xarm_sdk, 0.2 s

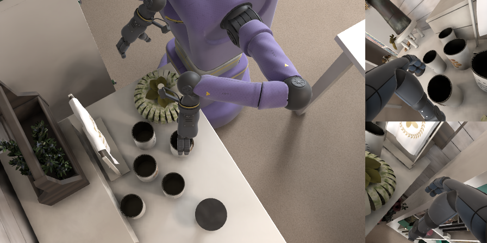R 396 86 143, 0 0 -100, 100 0 0, 83, tips 17 -11 104, 26 92 107, 7 92 107. L 417 444 163, 1 0 -100, -50 -87 -1, 83, tips 17 18 100, 26 -99 103, 7 -99 103. Camera 589 703 1342, -16 -24 -96, -86 51 1
right.set_servo_cartesian([395.5, 86.4, 143.0, -179.9, 0.1, 90.0])
right.set_gripper_position(850)
right.move_thumb(16.7, -10.8, 104.2)
right.move_index(26.3, 91.8, 106.6)
right.move_middle(7.2, 91.8, 106.6)
left.set_servo_cartesian([416.8, 443.7, 162.8, -179.5, -0.3, -29.8])
left.set_gripper_position(850)
left.move_thumb(17.0, 17.8, 100.2)
left.move_index(26.3, -98.9, 102.7)
left.move_middle(7.2, -98.9, 102.7)

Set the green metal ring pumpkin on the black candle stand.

right.set_servo_cartesian([395.5, 86.3, 143.0, -179.9, 0.0, 90.0])
left.set_servo_cartesian([418.3, 443.1, 139.2, -180.1, -0.3, -29.8])
left.move_thumb(16.9, 17.7, 100.6)
left.move_index(26.3, -99.5, 102.9)
left.move_middle(7.2, -99.6, 102.9)
